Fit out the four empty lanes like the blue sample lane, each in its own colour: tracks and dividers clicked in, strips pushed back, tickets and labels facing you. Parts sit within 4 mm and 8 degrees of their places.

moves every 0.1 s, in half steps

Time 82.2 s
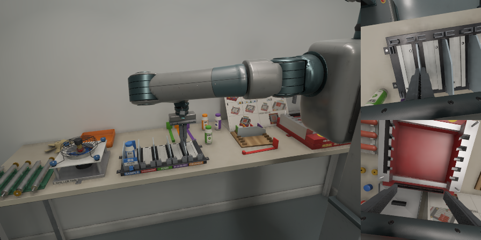C522 R683610570500600500402500482128e753529524 L495635496500600500402500482003e467540421

hold
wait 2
L501514498
L501502498501500498513
L503498499
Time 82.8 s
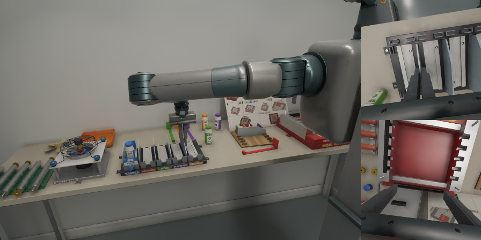C522 R683610570500600500402500482128e753529524 L495636496500600500402500482016e467540421

hold
hold
L501490496
L501478498
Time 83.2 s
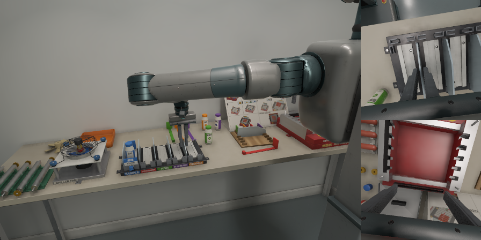C522 R682610570500600500402500482128e753529524 L495635496501600500402501482016e467540420

L500464500
L504442501
L510430501500496500500
L533442509500486500500
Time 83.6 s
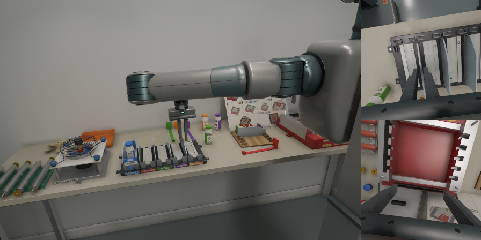C522 R682610570500600500402500482128e753529524 L495627497501600501402501482016e467538418

L561468519500474500500
L599490537500460500500
L627500549498448499500e514502617
L644504555498440499500
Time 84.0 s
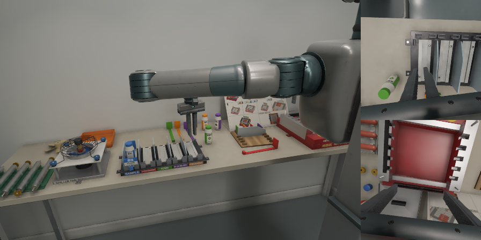C522 R682610570500600500402500482128e753529524 L510623502501600501408501461016e468539429

L650504557500438500500
L652504555500436500500
L653504554500436500500
L653504554501434498500e570516652
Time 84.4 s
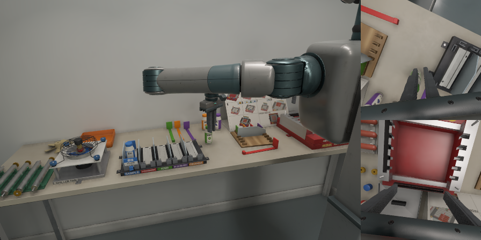C522 R682610570500600500402500482128e753529524 L536624512500600500429500430016e475541455

L652504555501434498500
L652504557501436498500
L652504557500436500500
L652504555500436500500
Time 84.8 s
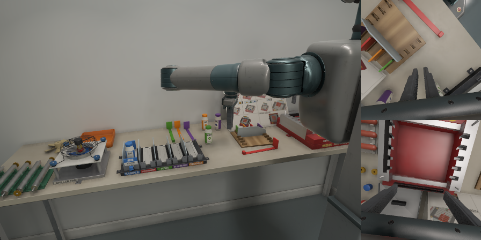C522 R682610570500600500402500482128e753529524 L562625523500600500461499408016e490544481

L650502555501436498500e614520616
L643502552503438499500
L631500548503444499500
L600500535503458499500
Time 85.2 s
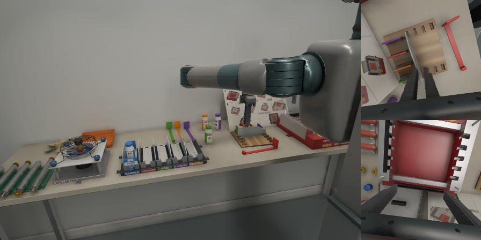C522 R683610570500600500402500482128e753529524 L588626533499600499498499400016e511547500

L566500523501472498500
L531500509501484498500
hold
L501498498
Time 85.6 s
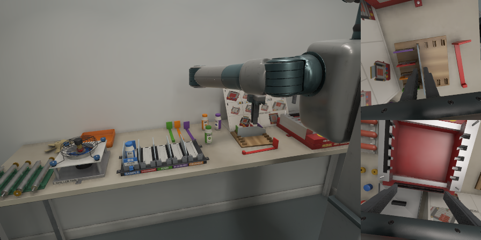C522 R683610570500600500402500482128e753529524 L597626536500600499511499401016e518549505

hold
hold
hold
hold
L497498497
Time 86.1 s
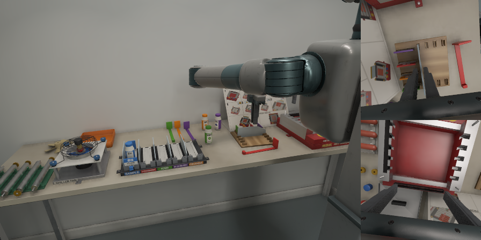C522 R683610570500600500402500482128e753529524 L597626536500600500511500401016e518549505

L495500496
hold
hold
hold
L499510497
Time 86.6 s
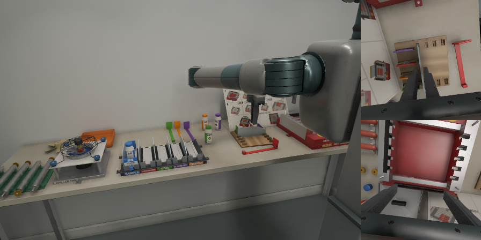C522 R683610570500600500402500482128e753529524 L596626536500600500511500401016e518549504

L499526497
L499542497
L499550497
L499546496502500501500
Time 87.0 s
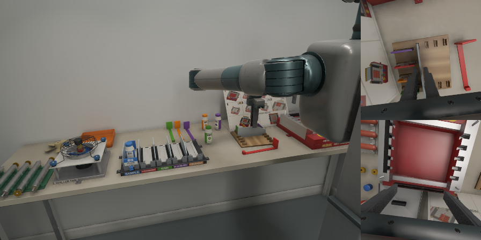C522 R683610570500600500402500482128e753529524 L596632536500600499511499401016e518553504

L499536497
L499522496
L499510497500500500500
hold
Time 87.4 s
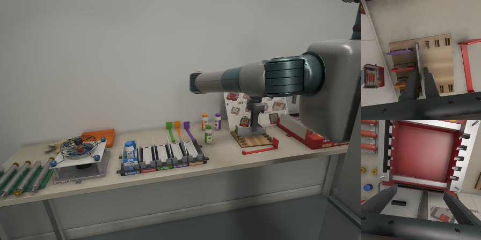C522 R683610570500600500402500482128e753529524 L596638535500600500511500401016e519556504

hold
hold
L499498497500500500484
hold
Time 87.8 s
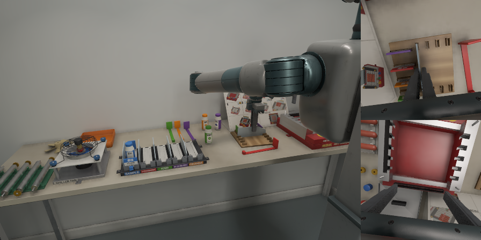C522 R683610570500600500402500482128e753529524 L596638535500600500511500401003e519556504

hold
hold
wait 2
L499480497
L499458497
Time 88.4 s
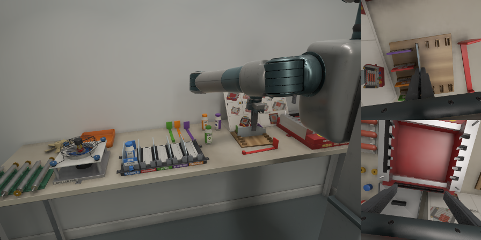C522 R683610570500600500402500482128e753529524 L596636535500600500511500401003e519556504

L499422497
L495396496500502500500e490436505
L477378488500512500500e476418496
L451376476500526500500e455418478
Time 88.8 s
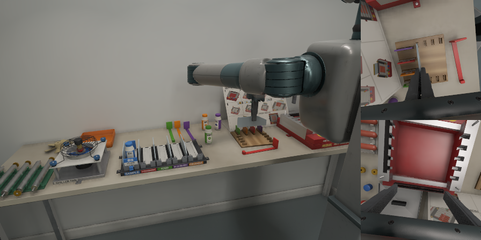C522 R683610570500600500402500482128e753529524 L594619535500600500507500400003e516545504

L414398461500544500500
L382428448498558499500
L361462438498570499500
L352482433499576502500
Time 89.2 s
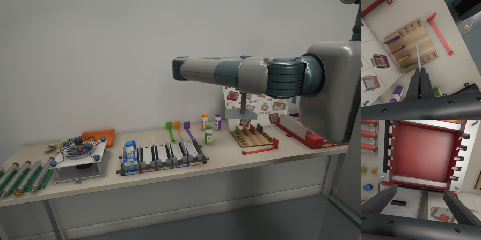C522 R683610570500600500402500482128e753529524 L574607526501600501472501404003e500536492

L349496430499578502500e392492373
L350498433499578502500
L350500433497578501500
L352502433499578502500
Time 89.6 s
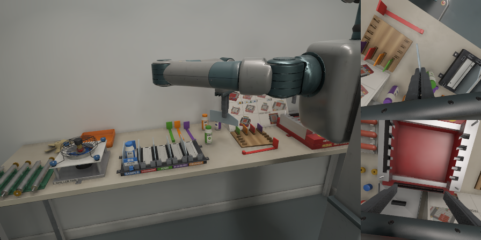C522 R683610570500600500402500482128e753529524 L548607515501600500431501428003e481535467

L350506433499578502500
L354516434499576502500
L363544437499572502500
L379572445499564502500
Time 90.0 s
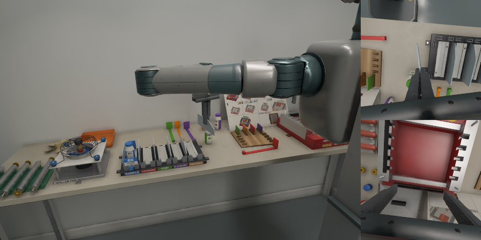C522 R682610570500600500402500482128e753529524 L523611504501600500406501465003e470537440

L412594461499546502500e485516427
L447600475501530503500e495520465
L476584490
L494558494
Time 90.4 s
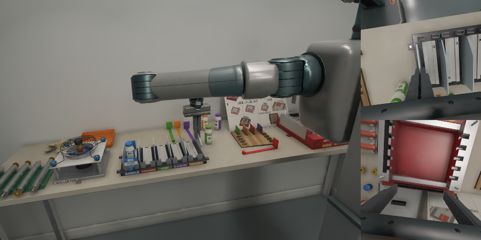C522 R682610570500600500402500482128e753529524 L513628500500600500402500482003e468541430

L501530498
hold
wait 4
L503496499
L504496499
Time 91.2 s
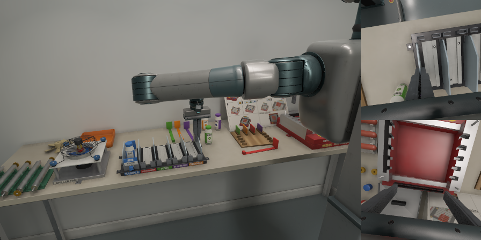C522 R682610570500600500402500482128e753529524 L513631500500600500402500482003e468542430

hold
L503496499
hold
hold
L501500498
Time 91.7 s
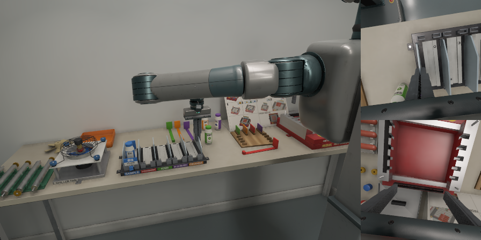C522 R682610570500600500402500482128e753529524 L513630500500600500402500482003e468542430

L503504499501500498500
L503510499
L503512499
L503516499
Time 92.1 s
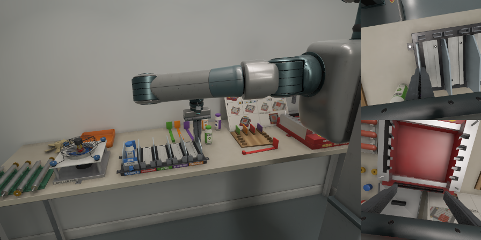C522 R682610570500600500402500482128e753529524 L513632500501600500402501482003e468543430

L501520498
L501524498
L500528500
L502524501
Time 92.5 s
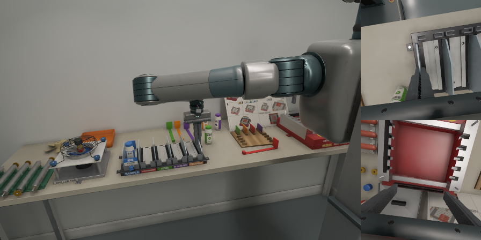C522 R682610570500600500402500482128e753529524 L513635500500600500402500482003e469544431

L500526500
L500528500
hold
hold
hold
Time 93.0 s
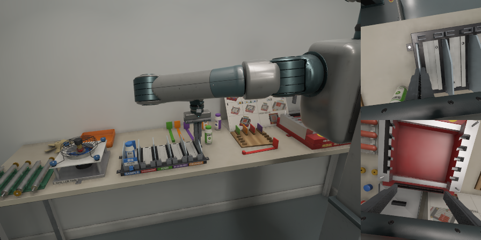C522 R683610570500600500402500482128e753529524 L514635500500600500402500482003e469544432

hold
L500514500
L500500500501500498513
L500498500
hold
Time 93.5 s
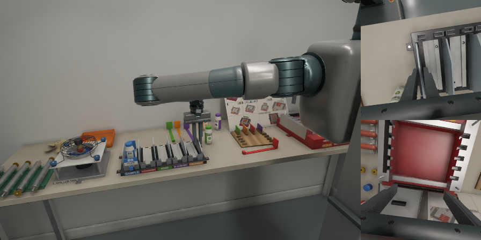C522 R682610570500600500402500482128e753529524 L513636500501600500402501482016e469544432

L504492495502500501500
L504490495
L503478497
L501464498
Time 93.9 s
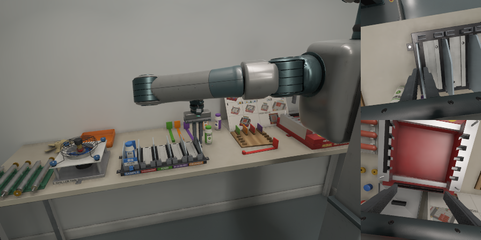C522 R683610570500600500402500482128e753529524 L514634500500600501402501482016e468544431

L501442498
L505430498500496500500
L523442495500482500500
L545466492500464500516e502488524
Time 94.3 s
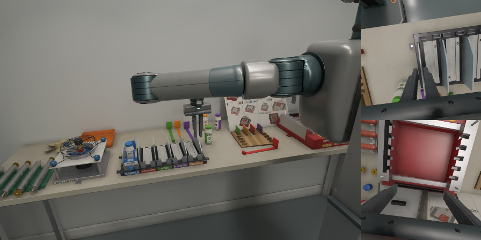C522 R682610570500600500402500482128e753529524 L514624500500600501402501479016e468541429

L572496489498442499500
L589512487498424499500
L603526485498414499500
L607532485500410500500
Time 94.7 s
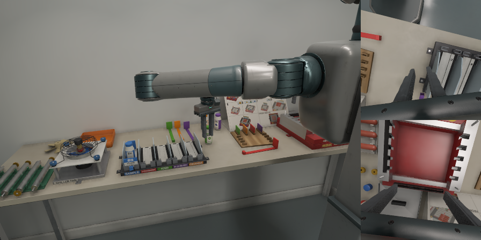C522 R682610570500600500402500482128e753529524 L528625498500600500419500442032e470542438

L610534483500408500500
L610534483500406500500
L609534485501406498500
L608534489501406498500
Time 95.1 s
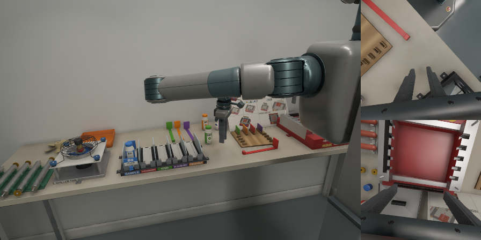C522 R682610570500600500402500482128e753529524 L545631496499600500456500410032e475550454

L603532490501410498500e555552591
L597528489501416498500e556552583
L577520487500434500500
L552512484500454500500
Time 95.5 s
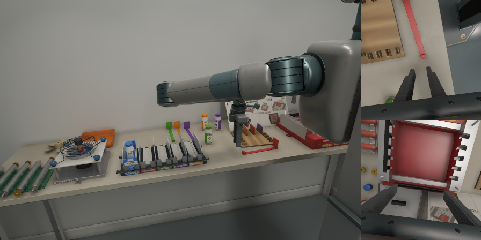C522 R683610570500600500402500482128e753529524 L564637494499600500512500401032e484559468

L528506487501476498500
L512502489501490498500
hold
hold
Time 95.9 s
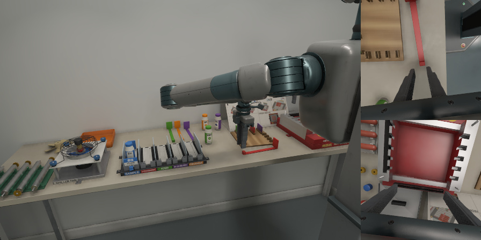C522 R682610570500600500402500482128e753529524 L568637492500600500523500403032e487562470

hold
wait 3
L497500497
hold
hold
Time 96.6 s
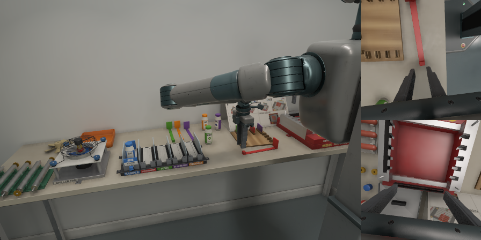C522 R683610570500600500402500482128e753529524 L568638492500600500522500403032e486562470

hold
L508502496
L513508494
L517516493500498500500
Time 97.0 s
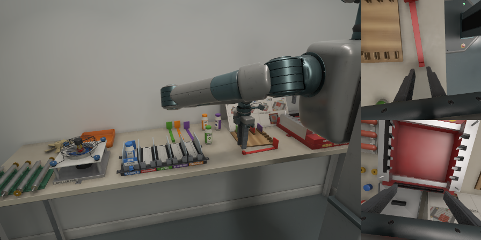C522 R683610570500600500402500482128e753529524 L569639492500600500522500403032e487562471

L515524493
L510532495
L504538495
L501538496
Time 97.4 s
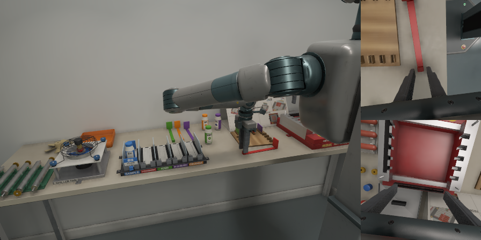C522 R683610570500600500402500482128e753529524 L571644491500600500523500403032e489567471

L499532497
L501520498
hold
hold
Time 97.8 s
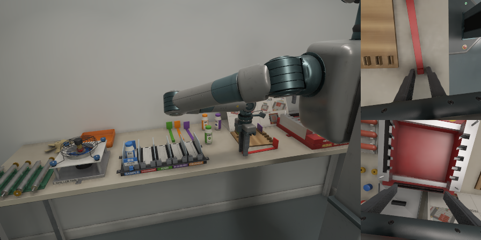C522 R683610570500600500402500482128e753529524 L571648491500600500523500403032e489569470

hold
L499498497500500500468
hold
hold
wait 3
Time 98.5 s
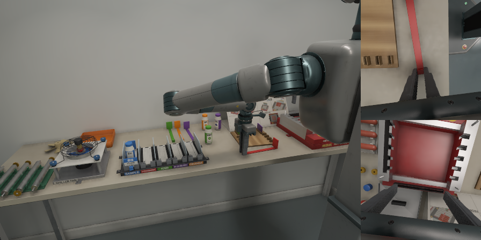C522 R683610570500600500402500482128e753529524 L570648491500600500523500403017e489569470

L501482498
L498460499
L489422507500496500500
L469394515500490500500e474426495
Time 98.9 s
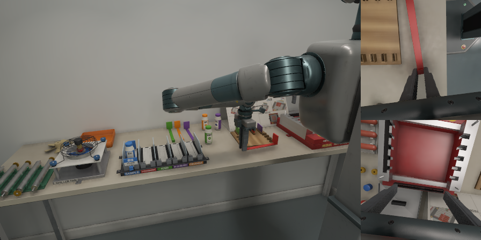C522 R683610570500600500402500482128e753529524 L569640492500600500525500403017e488566471

L429382522500478500500e449408457
L390390519500464500500e429404412
L353422495500452500500
L337454464500444500500
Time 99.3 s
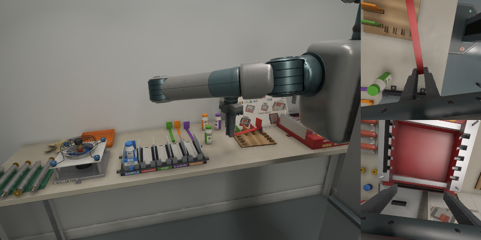C522 R683610570500600500402500482128e753529524 L550622494500600500545500411017e477550457

L335480434500442500500
L342492419499442502500
L355498411499442502500
L363498414499440502500
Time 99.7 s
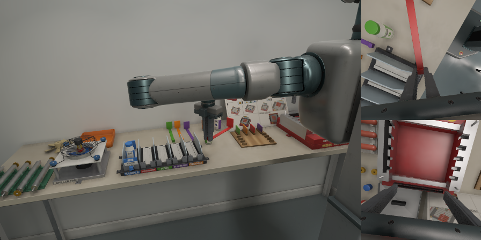C522 R682610570500600500402500482128e753529524 L522621480501600500574500433017e467542421

L361498424499440502500
L352498438499440502500
L345498448499442502500
L341498453499442502500e520474401
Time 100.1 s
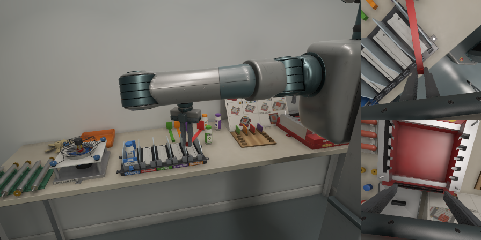C522 R682610570500600500402500482128e753529524 L496621470501600500593499463017e469534394

L343498453501442503500e520484420
L343498451501440503500
L347496453501442503500
L355500455499446502500
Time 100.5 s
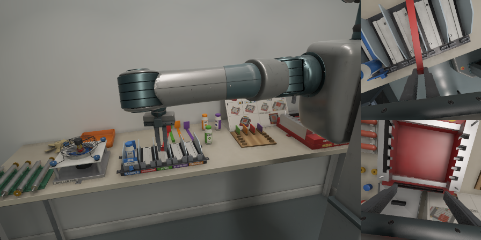C522 R682610570500600500402500482128e753529524 L468621461501600500600499499017e472531380

L382510463499456502500
L414526474499468502500
L452552485501482503500
L481570493501492503500
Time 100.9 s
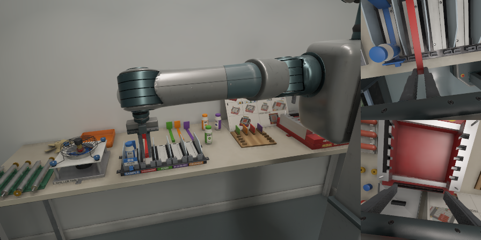C522 R682610570500600500402500482128e753529524 L454627457501600500599499517017e473530379

L497566497
L503548499
L503526499
hold
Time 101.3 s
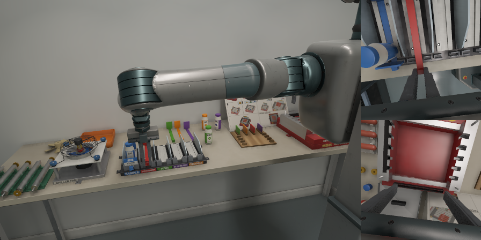C522 R682610570500600500402500482128e753529524 L453636457500600500598500518017e472531382

hold
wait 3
L504496499
hold
L504496499
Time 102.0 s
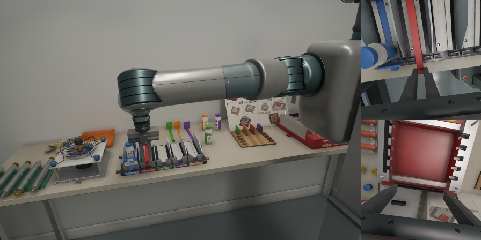C522 R682610570500600500402500482128e753529524 L453636457500600500598500518017e472531382

hold
hold
L502504501502500501500
L502514501504500501500e498510499
L500520500506500502500
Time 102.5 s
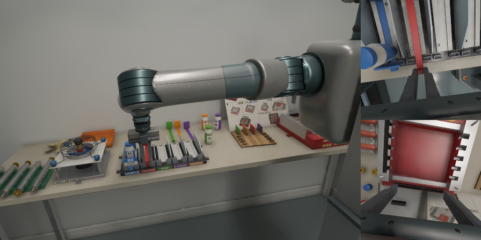C522 R682610570500600500402500482128e753529524 L454637457500600501598500518017e472532383

L500522500
L503518499504500501500
L504510501
L505504504
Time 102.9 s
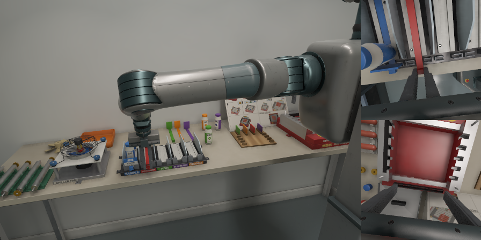C522 R682610570500600500402500482128e753529524 L453640458499600503598500518017e472533382

L506504508
L502500511498500499500
L500498511494500498500
L500498511
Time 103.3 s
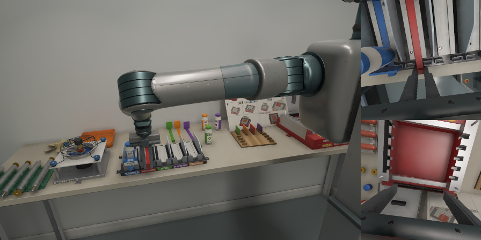C522 R682610570500600500402500482128e753529524 L453641460499600502598500518017e471533385

L499498508496502499500
hold
hold
hold
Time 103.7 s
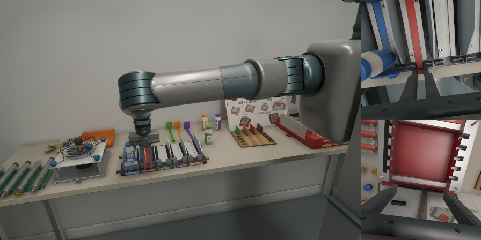C522 R682610570500600500402500482128e753529524 L453641461500600500598500518017e470534387

L503498499500500500515
hold
hold
hold
L503494499
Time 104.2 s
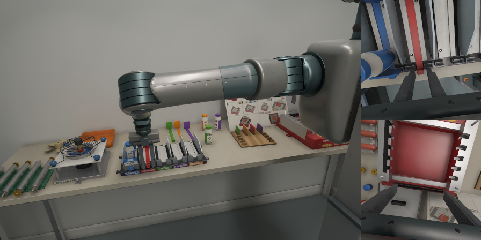C522 R682610570500600500402500482128e753529524 L453641461500600500598500518032e470534387

L503482499
L503464499
L503434499
L503410503
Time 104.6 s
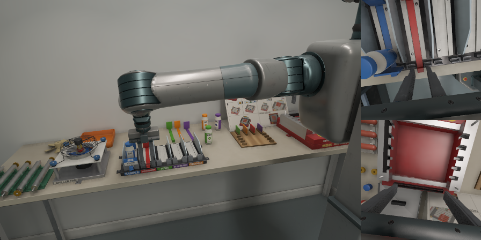C522 R682610570500600500402500482128e753529524 L453636461500600500598500518032e471533385

L509408522
L516424544
L529454580
L538478611
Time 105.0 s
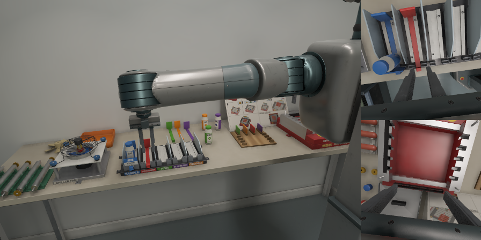C522 R682610570500600500402500482128e753529524 L455623468500600500598500518032e470533387

L545492632
L548496640
L550496641
L550496641
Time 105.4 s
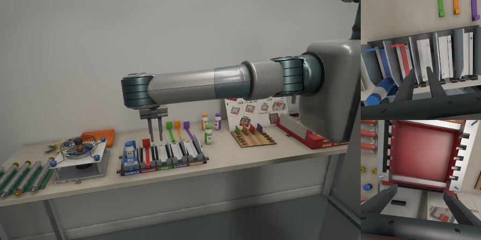C522 R682610570500600500402500482128e753529524 L463622492500600500598500518032e467538408

L548498640
L550502642e513524644
L548518640e522520650
L545536632e530526640
